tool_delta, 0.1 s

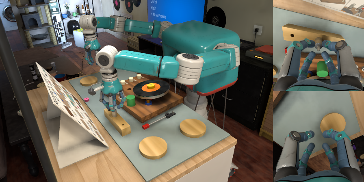R -255 445 1137, 0 100 0, -67 0 74, 30, tips 0 -21 123, 21 0 123, 0 22 123, -22 0 123. L -122 493 757, 0 100 0, -100 0 3, 26, tips 0 20 124, 19 0 123, 0 -19 123, -19 0 123. Base. Camera 584, -3 49 87, 100 6 0

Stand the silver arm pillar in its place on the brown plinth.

R500500500500500500501t500500500i500500500m500499501r500500500 L499500506500500500501t500500500i501500500m500499501r500500500
